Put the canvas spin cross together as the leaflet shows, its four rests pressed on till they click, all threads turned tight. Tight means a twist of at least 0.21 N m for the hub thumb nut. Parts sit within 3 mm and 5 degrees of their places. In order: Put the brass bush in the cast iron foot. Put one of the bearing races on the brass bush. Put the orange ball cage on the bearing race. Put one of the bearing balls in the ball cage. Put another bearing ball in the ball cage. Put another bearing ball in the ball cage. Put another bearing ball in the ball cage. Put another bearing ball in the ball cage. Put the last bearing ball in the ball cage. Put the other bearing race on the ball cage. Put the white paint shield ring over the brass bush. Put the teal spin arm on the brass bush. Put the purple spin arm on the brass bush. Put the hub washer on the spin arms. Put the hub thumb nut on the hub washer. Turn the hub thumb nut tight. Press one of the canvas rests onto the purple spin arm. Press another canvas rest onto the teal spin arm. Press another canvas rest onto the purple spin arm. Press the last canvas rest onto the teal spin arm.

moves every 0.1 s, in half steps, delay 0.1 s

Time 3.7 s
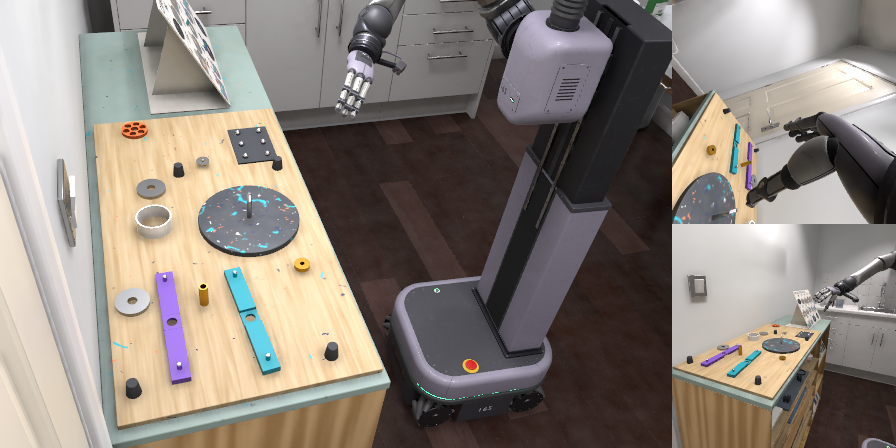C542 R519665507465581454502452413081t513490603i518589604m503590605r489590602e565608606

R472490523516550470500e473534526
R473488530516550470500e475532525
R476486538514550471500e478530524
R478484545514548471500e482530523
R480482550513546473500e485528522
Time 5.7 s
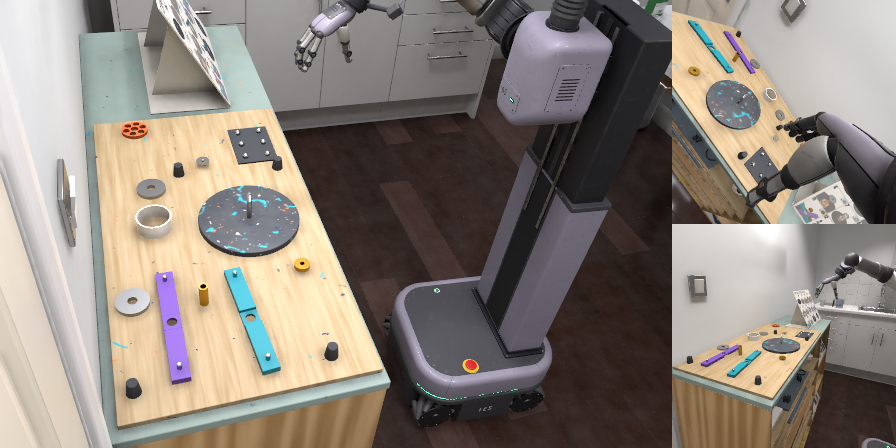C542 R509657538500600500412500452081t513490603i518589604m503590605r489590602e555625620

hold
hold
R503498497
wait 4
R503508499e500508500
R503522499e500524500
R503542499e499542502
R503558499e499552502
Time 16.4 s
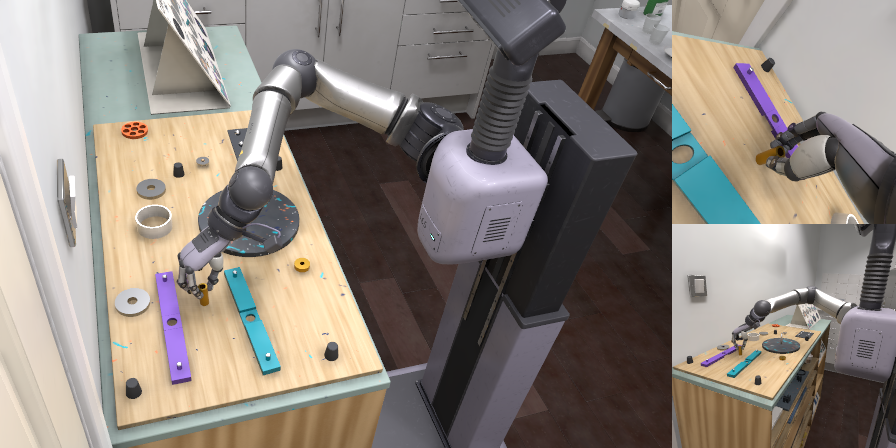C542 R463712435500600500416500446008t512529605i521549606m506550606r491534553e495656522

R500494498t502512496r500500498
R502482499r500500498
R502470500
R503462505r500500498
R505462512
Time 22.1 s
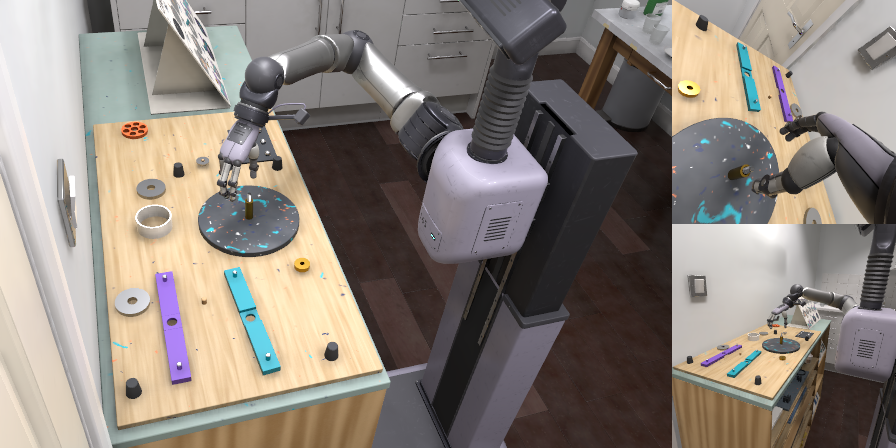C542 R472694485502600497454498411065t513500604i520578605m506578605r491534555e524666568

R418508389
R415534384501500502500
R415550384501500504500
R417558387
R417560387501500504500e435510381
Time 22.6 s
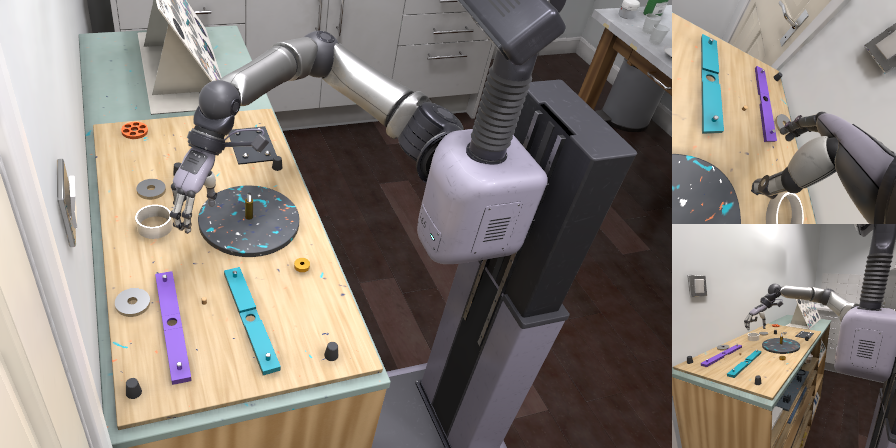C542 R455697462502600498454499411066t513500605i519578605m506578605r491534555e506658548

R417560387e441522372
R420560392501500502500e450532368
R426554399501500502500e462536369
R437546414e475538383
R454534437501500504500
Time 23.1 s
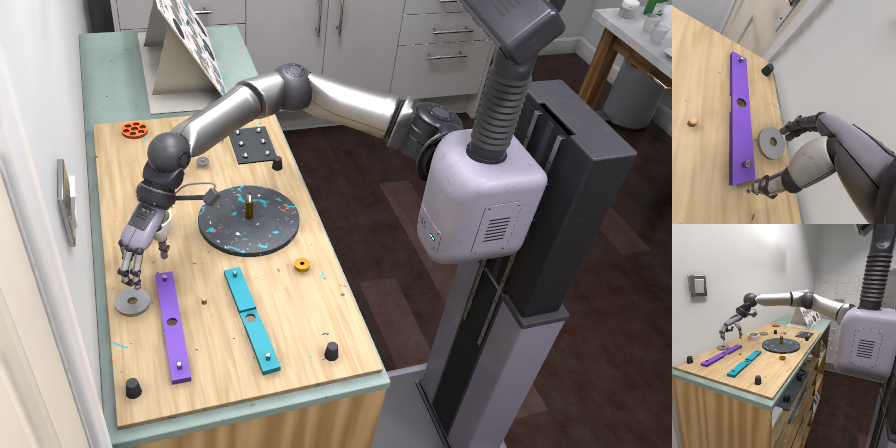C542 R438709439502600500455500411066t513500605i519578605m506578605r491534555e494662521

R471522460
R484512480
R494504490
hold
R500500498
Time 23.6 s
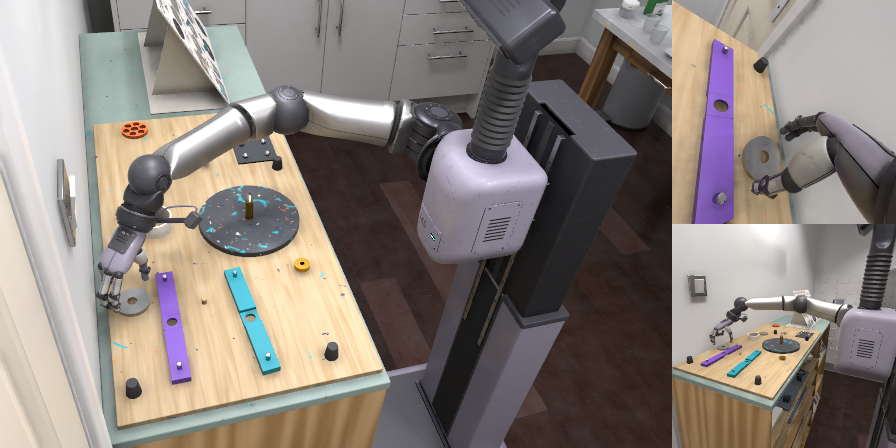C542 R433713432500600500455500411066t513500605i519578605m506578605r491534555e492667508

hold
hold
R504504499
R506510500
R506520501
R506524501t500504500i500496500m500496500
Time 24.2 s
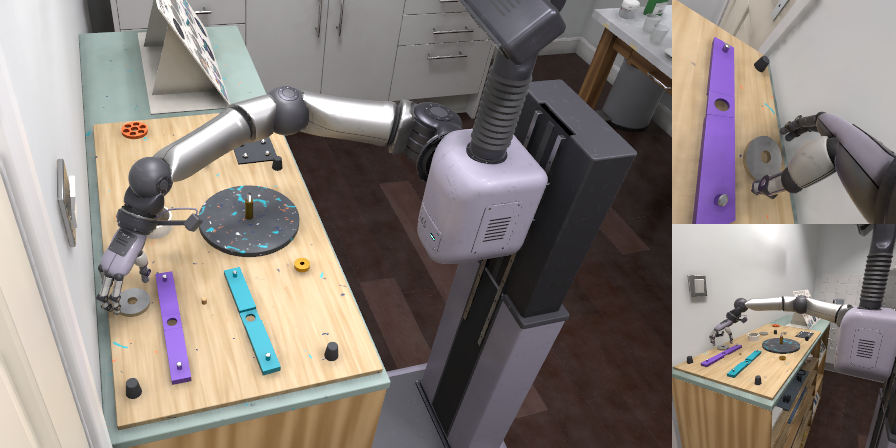C542 R433715432500600500455500411066t513500605i519578605m506578605r491534555e492667508

R504524499t500505500i500495500m500495500
R504518499i500495500m500495500
R502512499t500504500i500495500m500495500
R502506499500502500500t500504500i500495500m500495500
Rt500504500i500495500m500495500
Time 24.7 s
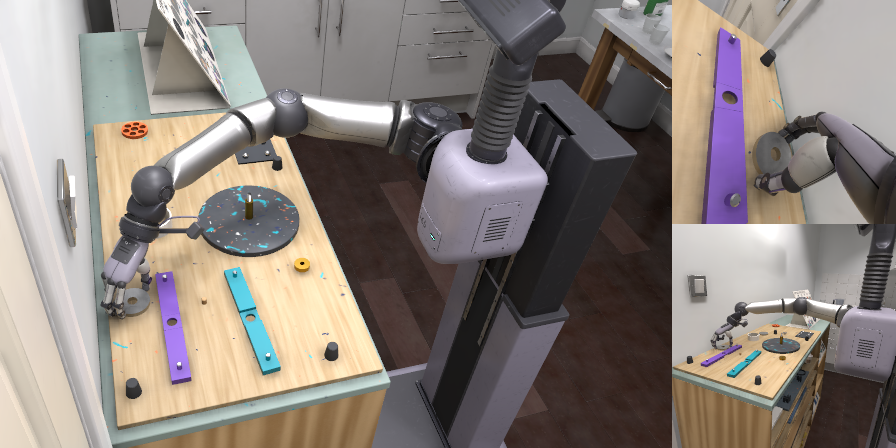C542 R433719432500600500455500411055t513505605i519572605m506573605r491534555e492669508

Rt500499500i501500500
Ri500501500m500495500
Rm500495500
hold
Rm500495500
hold
Rm500495500
hold
R504502501502498499500t500505500i500498500m500498499
Rt500511500i500495500m499495499r500500498
Rt501517499i500492499m499492498
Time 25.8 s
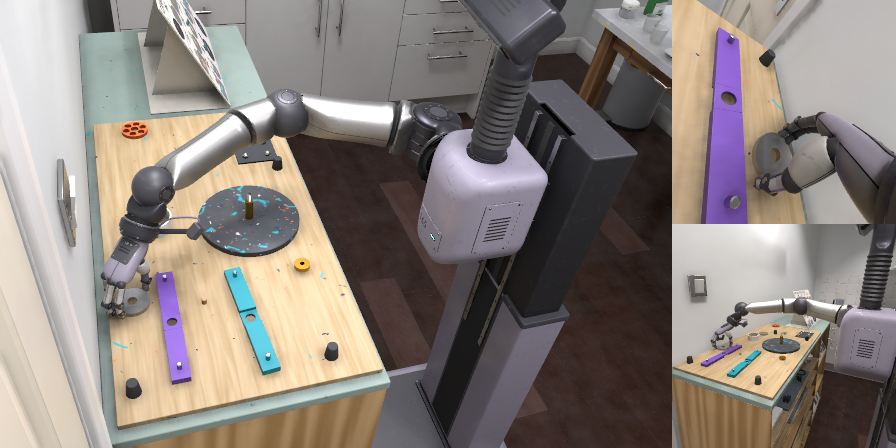C542 R433719432500600500454499411053t513505605i520571605m506570605r491534555e492669508

Ri500492500m500491499r500500497
R502500500t501516499i499491500m500489499
R502500500500502500500r500500498
Ri499491499r500500498
Ri499492499m500490498r500500498
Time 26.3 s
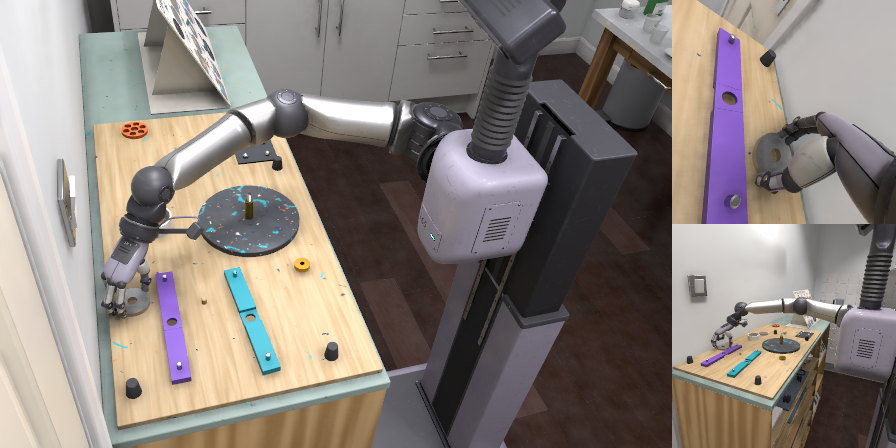C542 R433719432500600500454500411050t513507605i520569606m505569605r491534551e492669508

hold
Rt500517498r500501498
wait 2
R503490503r500501498
R505478503
R508468508
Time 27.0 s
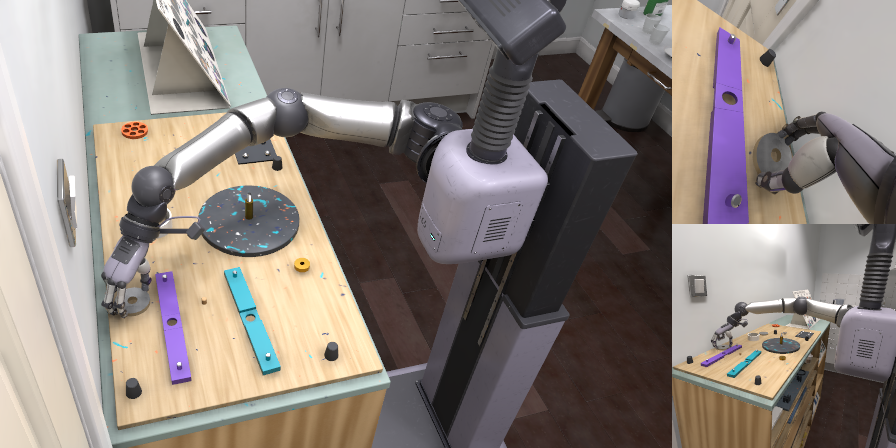C542 R433719432500600500454500411050t512507604i520569605m505569605r491535548e492669509

R513462514
R519464521
R524466529
R534466539499500498500
R544464554497500495500e514484578
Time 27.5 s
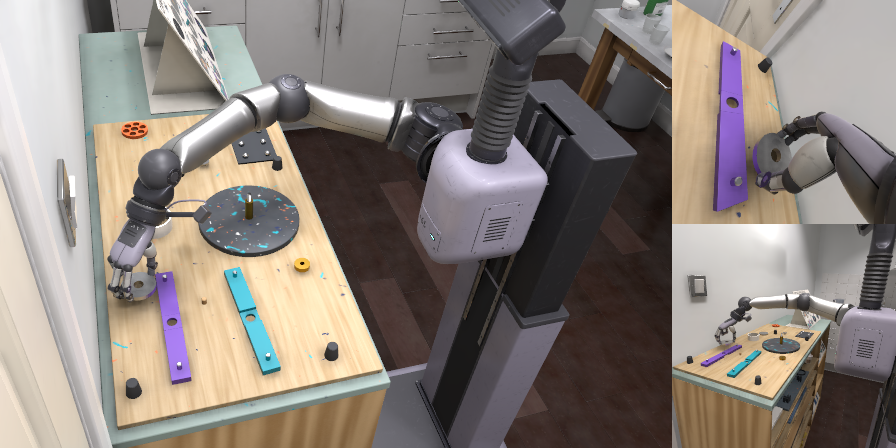C542 R436712436500600500454500411050t512507604i520569605m505569605r491535547e492664514

R559462577498500493500e523486600
R573460596496498491500
R583462607496498491500
R588464612496500491500
R588466612496500491500
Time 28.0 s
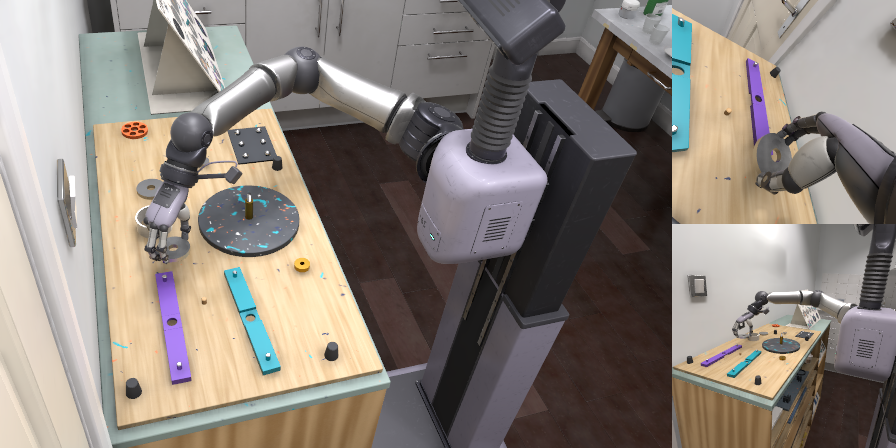C542 R449705454505600497454499411050t512507604i520569605m505569605r491535547e498661535

R588466612496500491500
R588466612496498491500
R586468610496498491500
R581474605498498491500
R574486592498500491500
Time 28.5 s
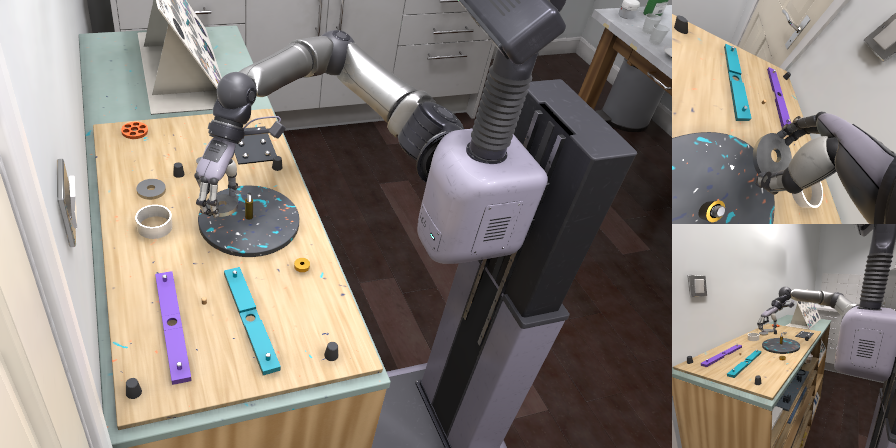C542 R468698478510599494454499411049t512507604i520569605m505569605r491535547e514663559

R554506567
R533522541
R516532518
R507530506
R502522500500498498500t502516498r500501500
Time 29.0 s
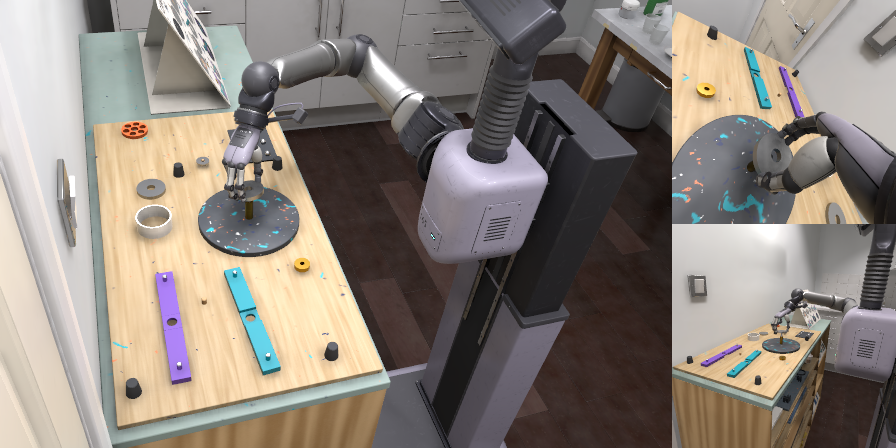C542 R476701490513599493454500411049t512507604i520569605m505569605r491535547e527669570

R500514500
hold
hold
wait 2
R501502496500500502500
R499508496499502504500
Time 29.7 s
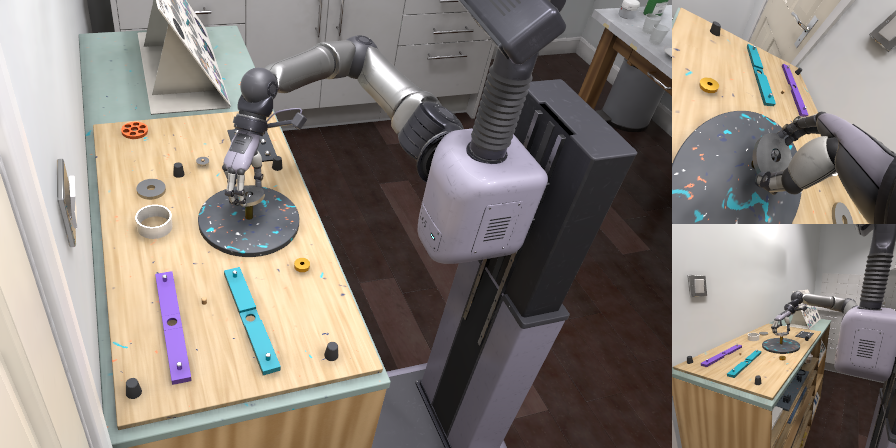C542 R476704490514599493455500411049t513507604i520569605m505569605r491536547e527670570

R499510496
R499508498
R502502499
R505500497t500517499i498492499m501491498
R507500496500500502500
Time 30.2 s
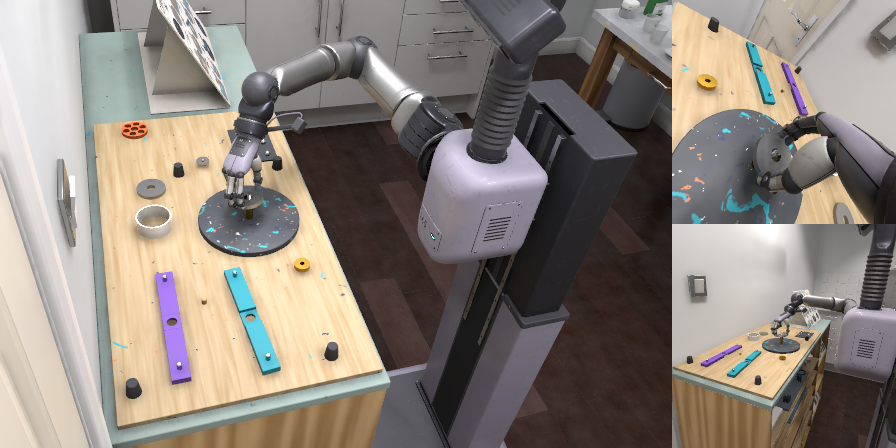C542 R476705490512599492454499411049t513507604i520569605m505569605r491536547e528670570

R508500494501500504500
R507500496504498509500
R505502495509500515500
R503504497510500519500
R503508497511500521500
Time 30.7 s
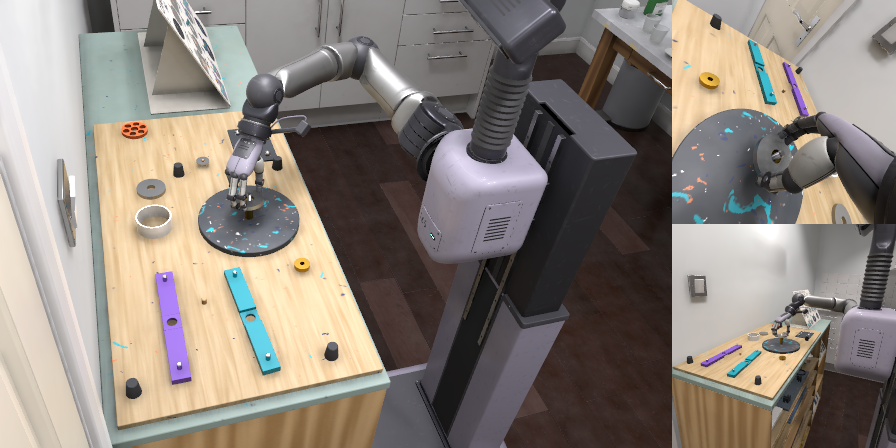C542 R477706489508600494454499411049t512507604i519568605m506568605r491536547e528670571

R502520499
R500532498
R500542498501500502500
R500544498
R502534499
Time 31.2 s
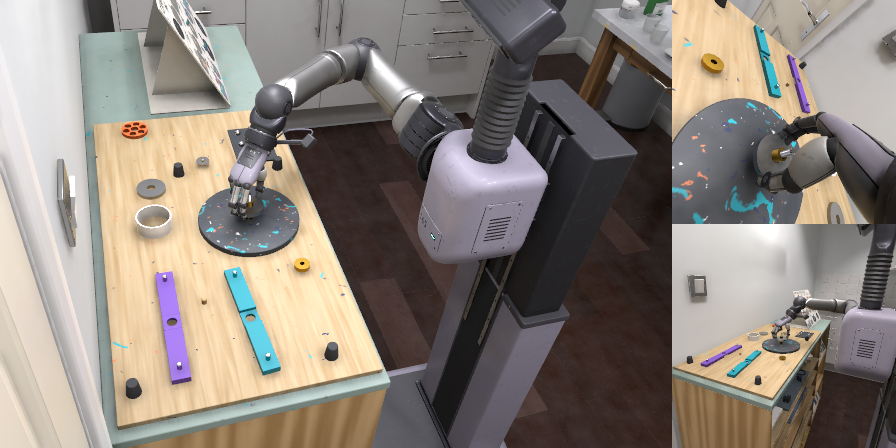C542 R477711489499600499455499411049t512507604i519568605m506568605r491536547e529671571

R502522499t501513499i499495500m500493499
Rt500504500i500498500m500498500
Rt500499500i500501500m500501500
R500500498t500498500i500502500m500502500
Rt500497500i500503500m500503500
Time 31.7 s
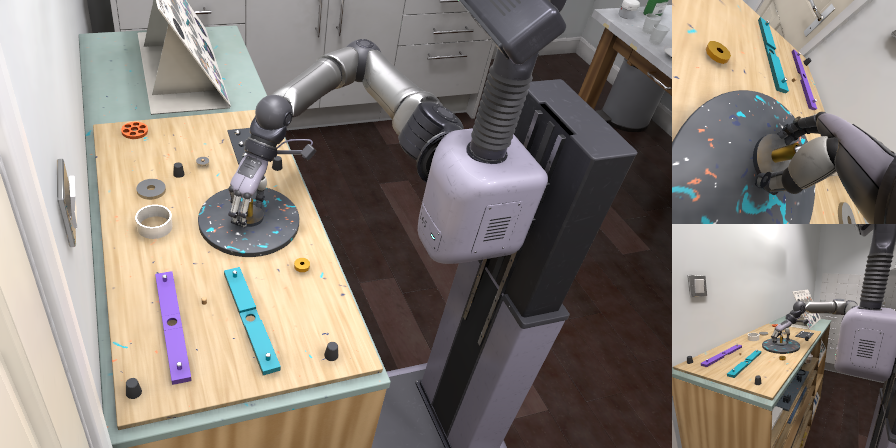C542 R477716489498600499454499411051t512505604i520569605m506569606r491536547e529672571

Rt500496500i500504500m500504500
Rt500493500i500508500m500508500r500499504
Rt500493500
Rt500497500r500499504
R500490498t500501500r500499504
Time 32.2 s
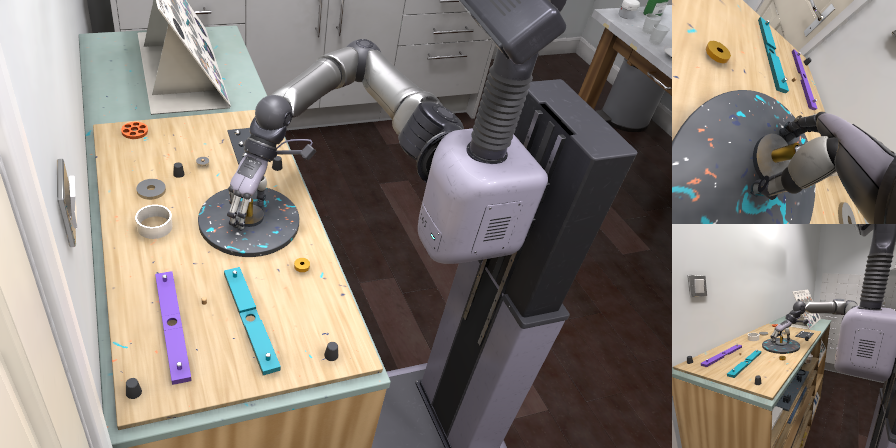C542 R477716489498600499455499411068t512497604i520578605m506578605r491535550e529672571

R500476500i500499500m499500500r500499505
R492464508t500507501i500497501m499497500r500499503
R478460521t500501500i501500500m499500500r500499502
R463464534500510500500i500501500m500501500
R452474544500524500500
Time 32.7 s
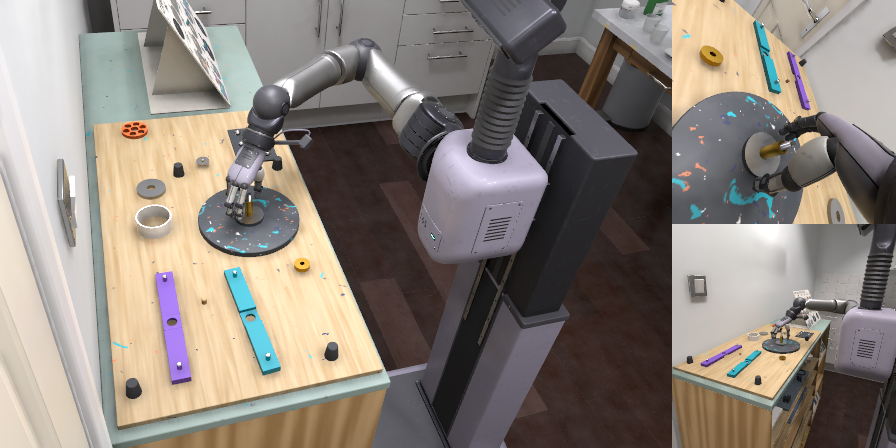C542 R475711491498600499454498411063t513501605i520577606m505577605r492534555e530672571

R436484558500540500500
R419492577500552500500
R406500590500558500500
R397506598500558500500
R395508600500556500500
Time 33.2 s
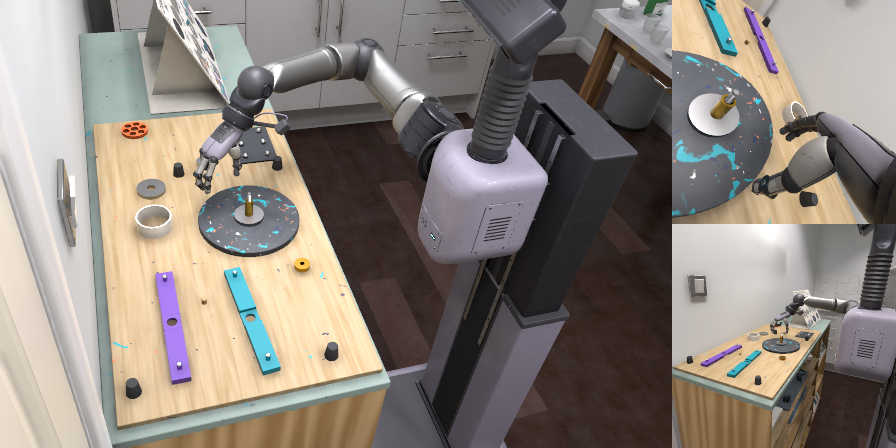C542 R459708506499600499429498430066t512500605i520578606m505579605r492533556e531672572

R393508599502556500500
R393508599502556500500
R395510600502556500500e462494480
R395508600500556500500
R395510600500556500500
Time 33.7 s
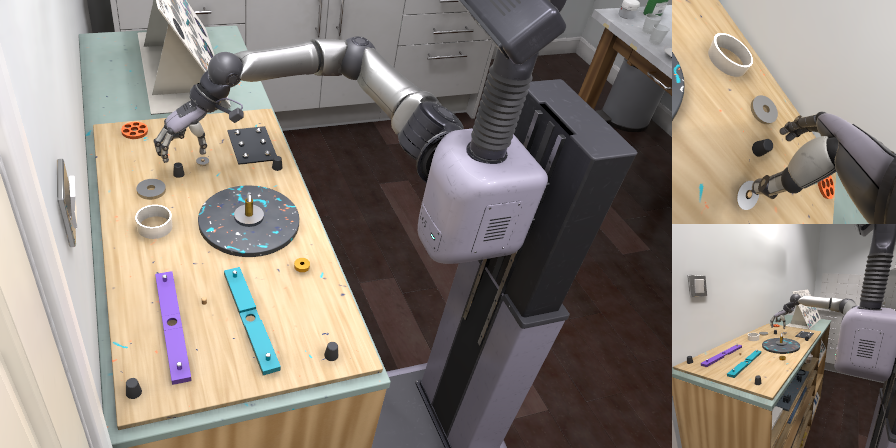C542 R436710528499600500407499464066t512500605i519578606m505579605r492533556e526670570

R393508599500556500500
R393508599502556500500
R398508594502554500500
R407508586502548500500
R425504570501540502500
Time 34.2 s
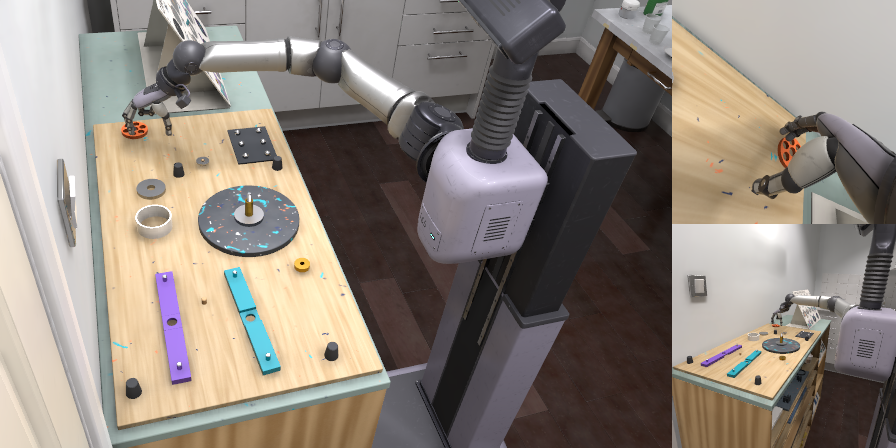C542 R414713549501600499400501504066t512500605i520578606m505579605r492533556e513668559

R447502547501528502500
R469500527503518503500
R485498513
R494498507
hold
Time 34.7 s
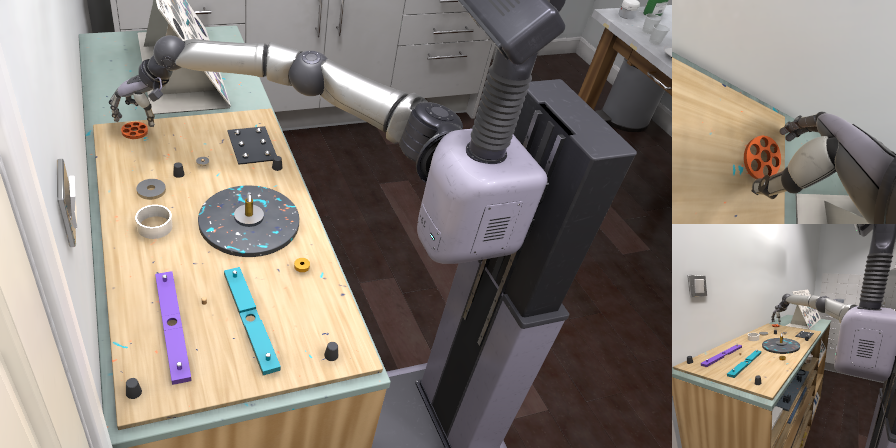C542 R405713558500600500402500521066t512500605i520578606m505579605r492533556e502668546

hold
hold
R500504498
R501510496
R501520496
R501524496t500504500i500497500m500496500
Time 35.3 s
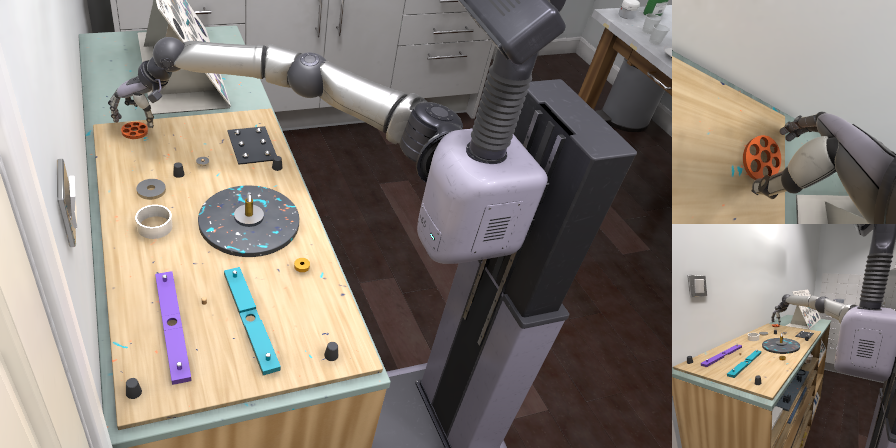C542 R404715558500600500402500521066t512500605i520578606m505579605r492533556e502669545

R501524496t500505500i500496500m500495500
R501520496
R503512497500502500500t500505500i500496500m500495500
R502504499t500504500i500496500m500495500
Rt500504500i500496500m500495500
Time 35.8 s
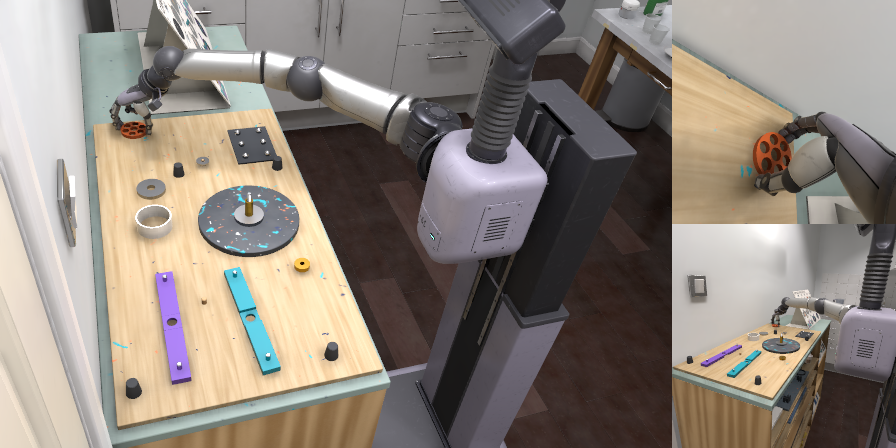C542 R404719558500600500402500521056t513505605i519573606m505574605r492533556e501671545

Rt500499500i500501500
Rt500504500i500499500m500498500
Rt501510500i500497500m500496499r500500498
Rt501516499i500493500m500493499
Rr500500497
Rt500515499i500492500m500492499
Rm500491499r500500498
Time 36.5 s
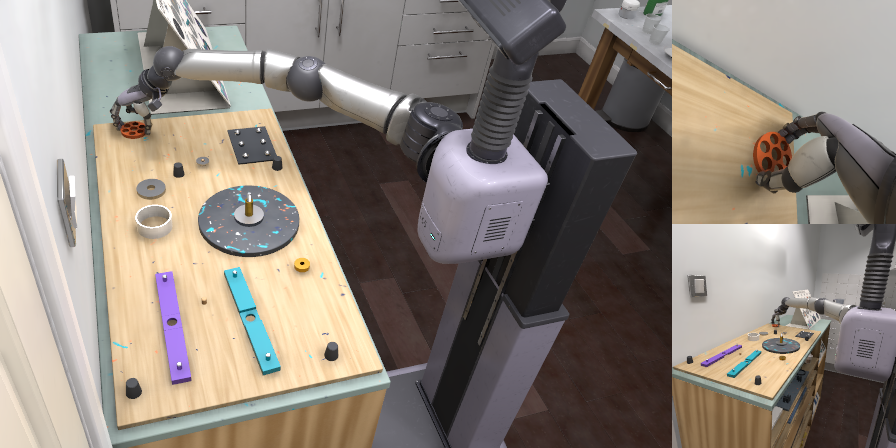C542 R404719558500600500402500521052t513508605i520572606m505573605r492533553e501671545

R503494497r500500498
R505484495
R511474490500498500500r500500498
R518470484
R527472476498490500500t501515498m500492499r500501498e528488538
R532476471499474498500e531498541
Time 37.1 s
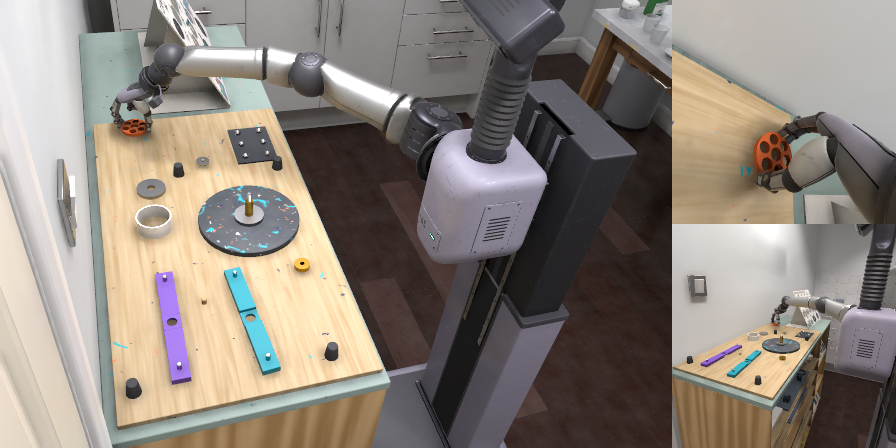C542 R405716557500600500402500521052t512507605i520571606m505572605r492534550e503669547

R545476460497452497500
R561474443497430495500t501515499r500501498
R580472427495418495500
R591470415495410495500
R597470409496408493500
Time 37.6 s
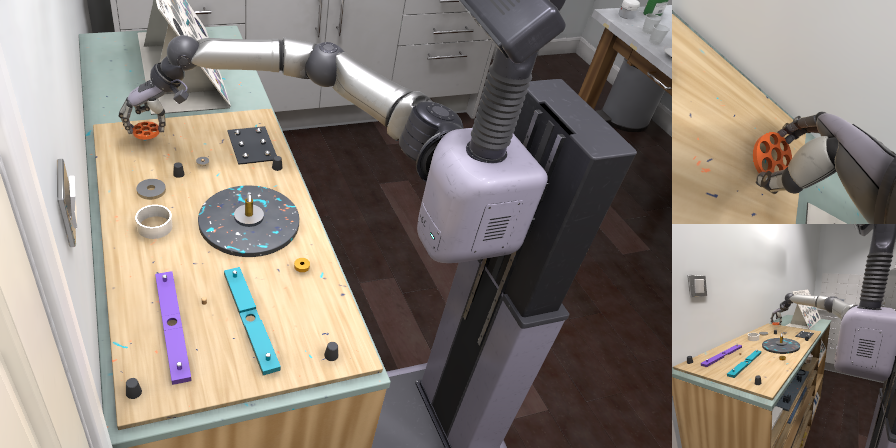C542 R415712547503600499401502486052t512507604i520571606m505572605r492535547e511668558

R598470405496408493500
R600472405494408492500
R600472405494406492500
R600472405494406492500
R598472405494406492500
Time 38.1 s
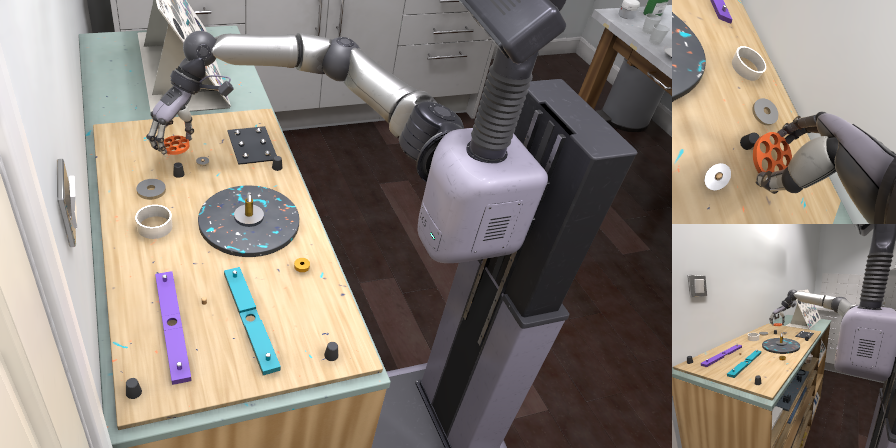C542 R436706528508600500431505427052t513507604i520571606m506572605r492535547e518668564

R598472405496408493500
R598470405496408493500e480498483
R600470405496408491500
R600472405496408491500
R594476410496408491500t502515499i498493499r500501500
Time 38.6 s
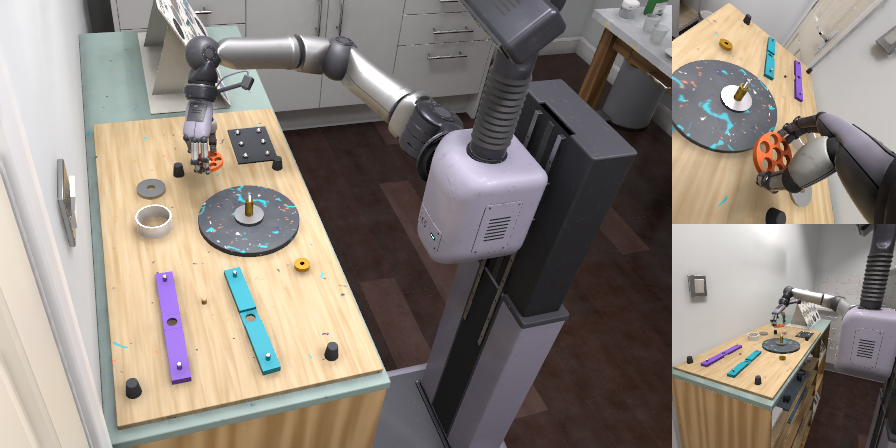C542 R456700509511599504492504400052t512507604i520571606m505572605r492535547e516667562

R584480418496412493500
R568488432496424493500
R551494451496446493500
R537506466497468495500
R527520476
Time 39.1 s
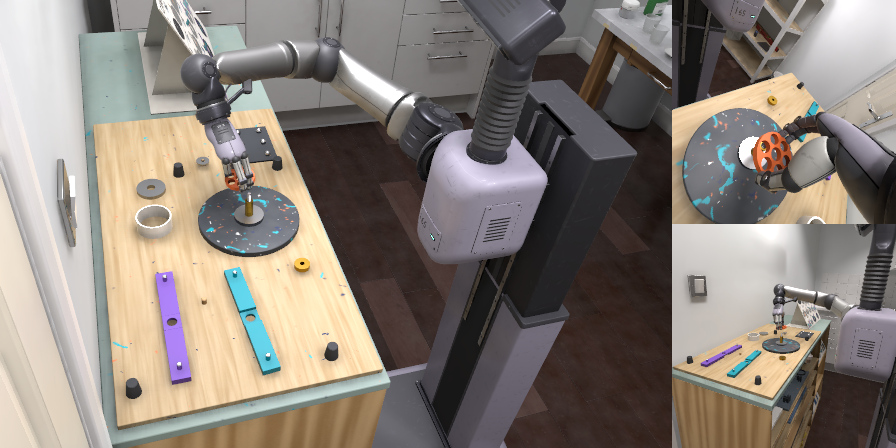C542 R473697493512599508549501413052t514507605i519572605m505572605r492536547e509665554

R519530482
R511534488500498500500
R505528495
R503520497
R502510499
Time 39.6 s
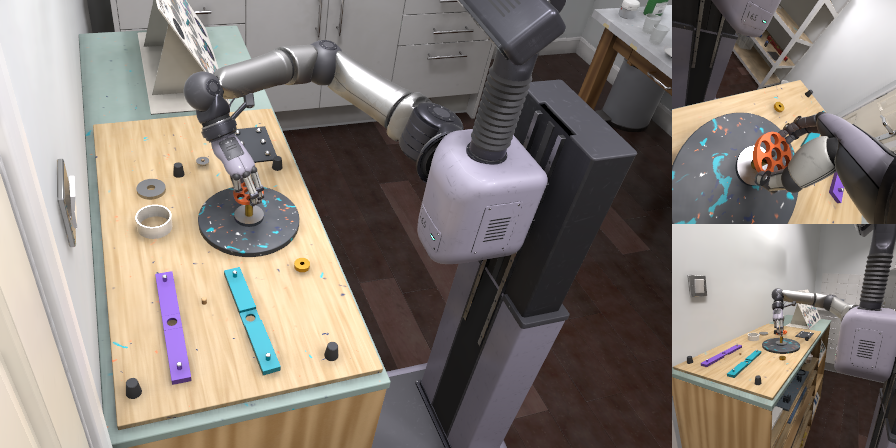C542 R476702490513599508555500416052t514507605i519572605m505572605r492536547e508666554

R502504499t500515499i500493500m500493499
hold
hold
hold
R500504498500500502500
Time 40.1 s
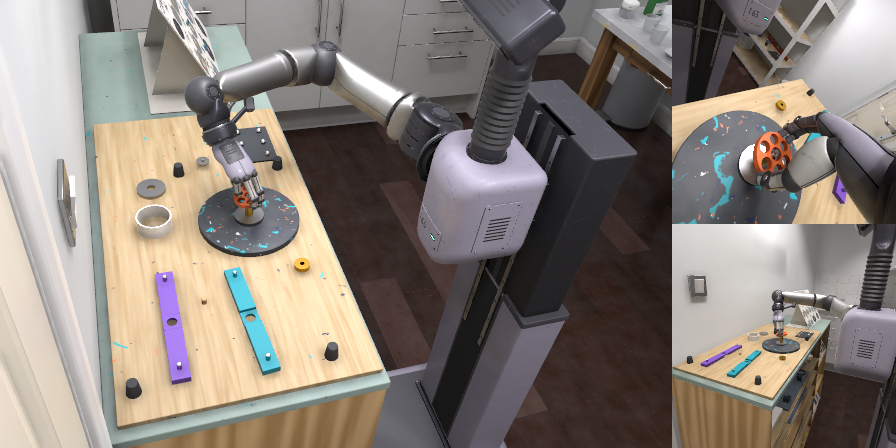C542 R476704490513599508555500416052t513507605i520572605m505572605r492536547e508667554

R499508496499498504500
R499510496
R501508496t499515499
R502504499
R506502501
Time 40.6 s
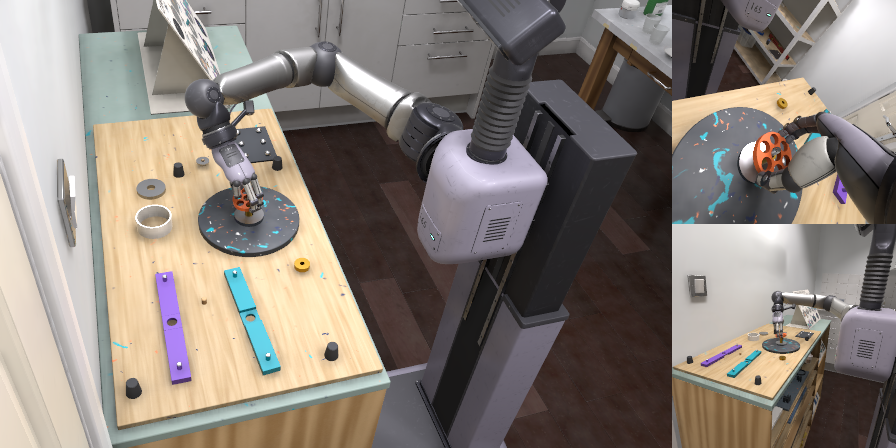C542 R476705489511599508556500417052t513507605i520571605m505572605r492536547e508667554

R508500502498500501500
R508500502497500503500
R508502502494500509500
R506502501490500514500
R504504501489500520500
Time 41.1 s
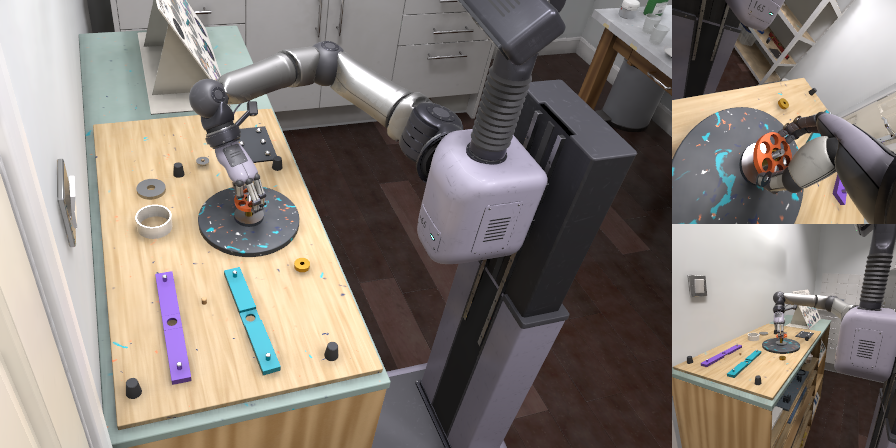C542 R477706490508599505555500417052t512507605i520571605m505572605r492536547e510667556

R502506500489500520500
R502516499490500514500
R500526498e508518510
R500534498
R500534498t502515499
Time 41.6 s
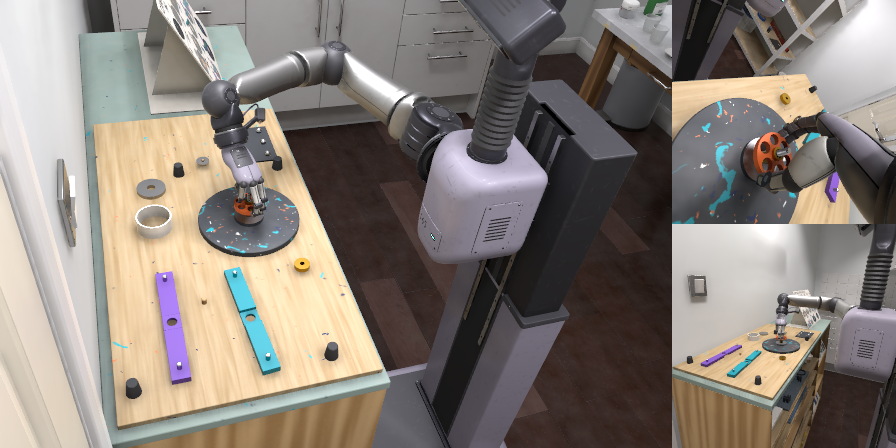C542 R477709490498600499555500417052t512507605i520571605m505572605r492536547e514669560

R502526499
R502516499t501512499i499495500m500494499
R502508499t500504500i500498500m500498500
Rt499499500i500501500m500501500
R500500498500502500500t499498500i500502500m500502500
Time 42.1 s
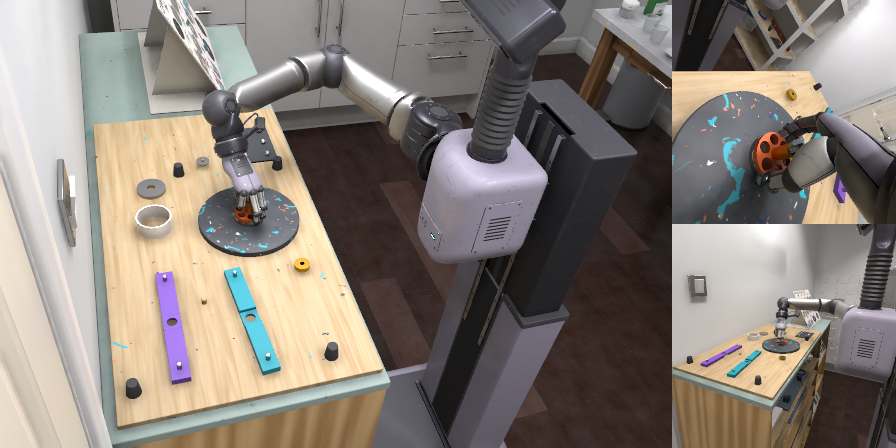C542 R477714490498600499555500417053t513506605i520572605m505572605r492536547e514671560

Rt499497500i500503500m500503500
Rt500496500i500504500m500504500
Rt500495500i500505500m500505500r500499504
hold
Rm500502500r500499504
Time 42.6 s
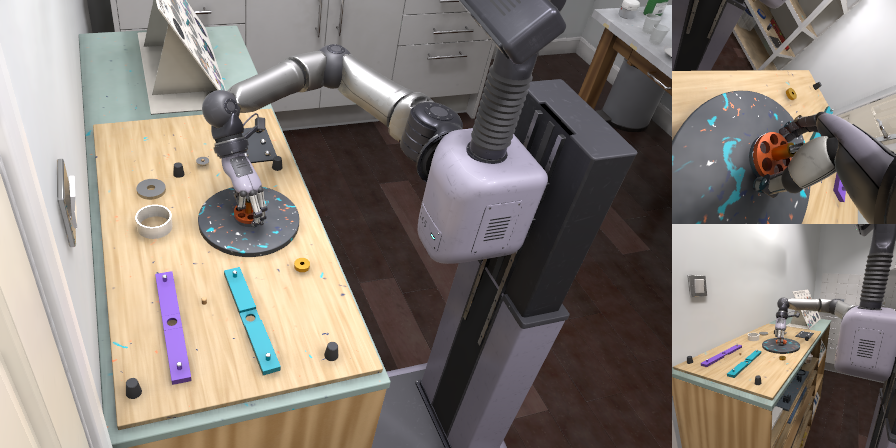C542 R477714490498600498555500416064t512501605i520577605m505578605r492535549e514671560

R502492499r500499504
R502478499t501500500r500499504
R502456499
R502430499
R500420498r500500501
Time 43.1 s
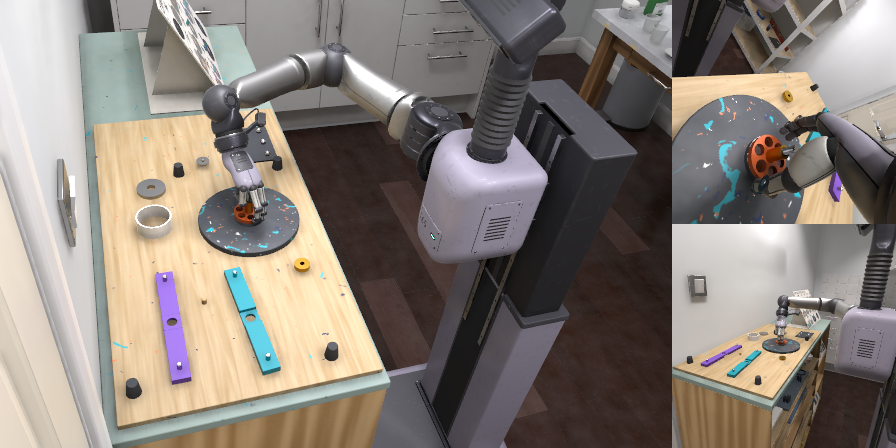C542 R477710490498600498555500416066t513500605i520578605m505579605r492534555e514670560

R500430498
R500452498
hold
R502488499
R502496499
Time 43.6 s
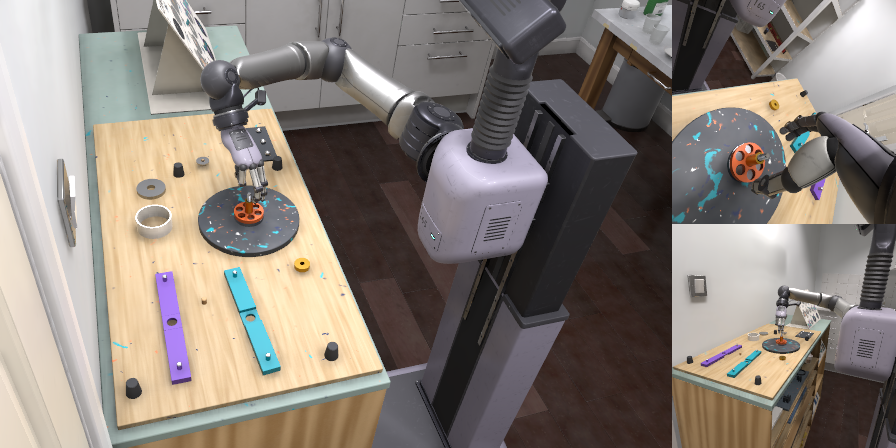C542 R477698490498600498555500416066t513500605i520578605m505579605r492534555e513667559

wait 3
Rt500499500i499502500m500495499
Rt500496500i497505500m499478492
Rt500492499i495508499m499465478
Rt500491499i494508499m500466467
Ri497505499m500480468
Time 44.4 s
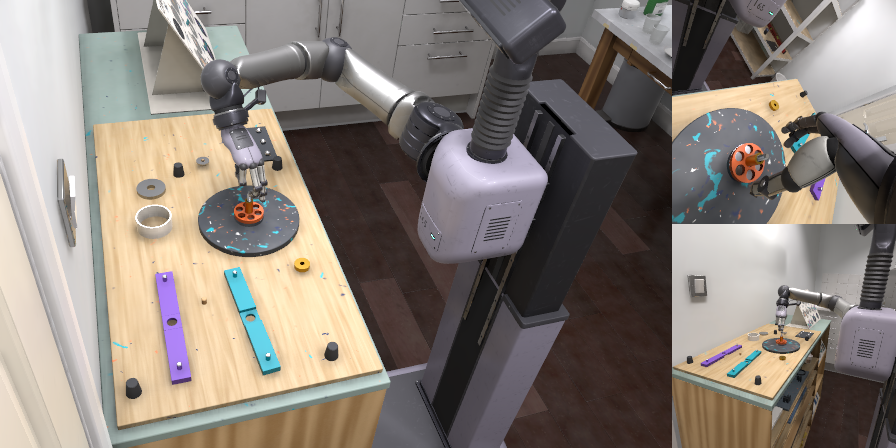C542 R477698490498600498555500416062t513496604i517584605m505557597r492534555e513667559

Ri498502499m500492482
Ri499500500m501498493
Rm500500495
hold
R501502504502498500500t500508500i499491499
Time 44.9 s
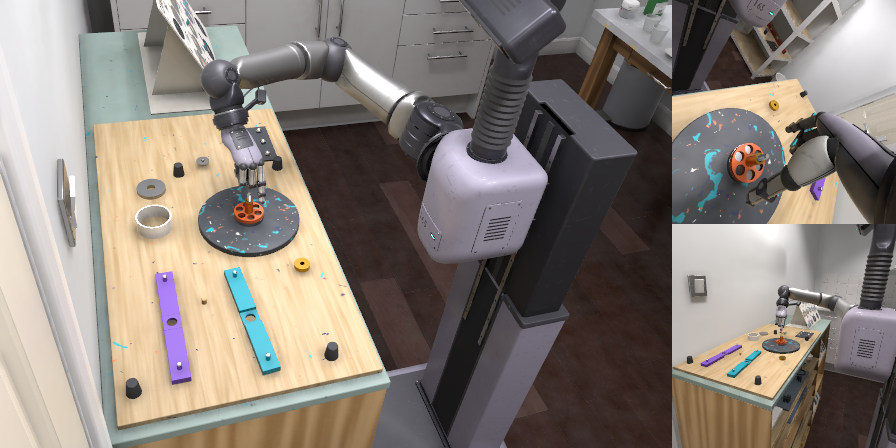C542 R477698490498600498555500416060t513490603i513589604m505537565r492534555e513667559

R500506518502496500500t500513497i499489497
R494514540500494500500t500515489i500487491
R491522562500492500500t500513487i501488488
R489528578500490498500t500510490i501489491
R489530586502488499500t501511495i501490495
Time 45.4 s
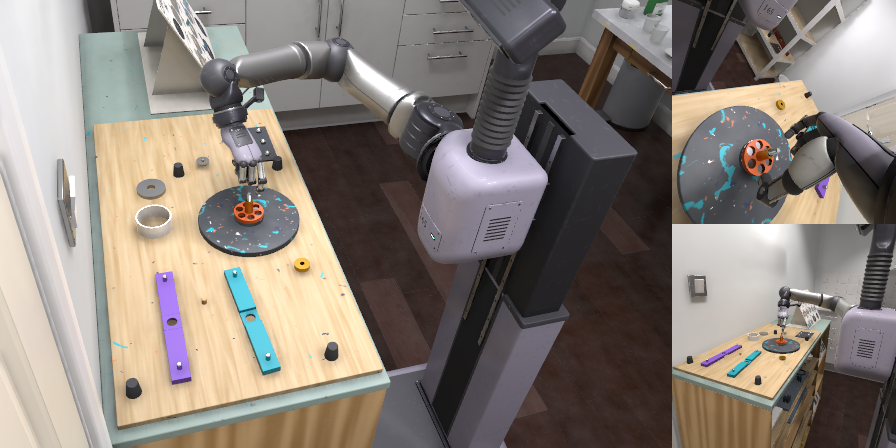C542 R476700495498600499557500418035t513507595i513572596m505537562r492534555e515668561

R489530586502486499500t501510498i501491498
R489530586502486500500t500505500i500495500
R489530588500488500500i500495500
R489532588500488500500i500496500
R489532588502488499500t500501500
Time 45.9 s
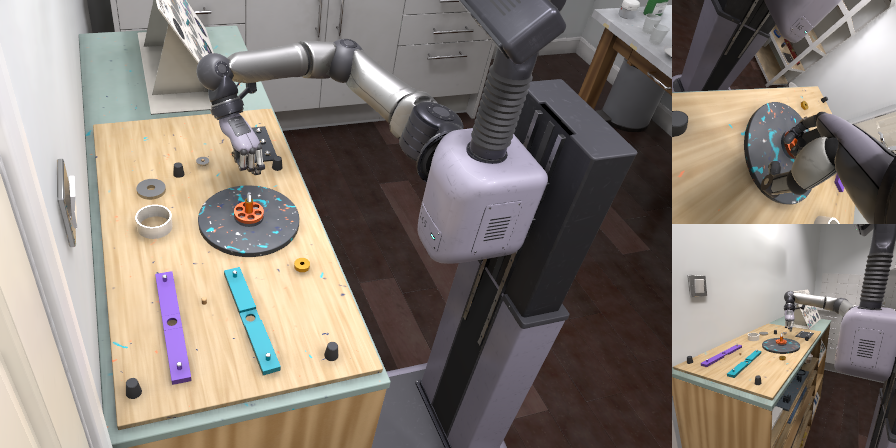C542 R473707514499600499565500424018t513518591i514560592m505537562r492534555e520670565

R489530586502486499500t501503499
R489530586502486499500t500501499i500498499
R488528582502488500500t501505498i501494498m500500499r500500499
R491524570502490500500t500501500i500499500m501500500r500499500
R493518552502492500500t501505499i501496499m500500499r500500499
